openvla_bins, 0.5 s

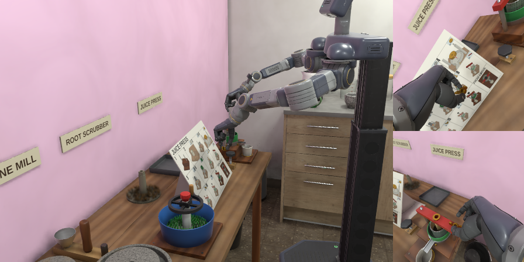R 197 -117 1950, -11 96 -24, -98 -7 17, 15, tips 15 26 124, 15 68 125, 7 44 74, -10 40 66, -21 39 59. L 122 68 1547, -4 98 20, 80 15 -59, 6, tips 15 -30 124, 16 -59 126, 7 -44 66, -10 -42 59, -21 -41 53. Base. Camera 725, -4 -95 -30

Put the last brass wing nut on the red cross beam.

128 128 129 128 128 128 39 128 128 128 128 128 128 128 128 128 128 128 128 128 128 128 134 72 206 128 134 129 0 128 128 128 128 128 128 128 128 128 128 128 128 128 128 128 128 128 128
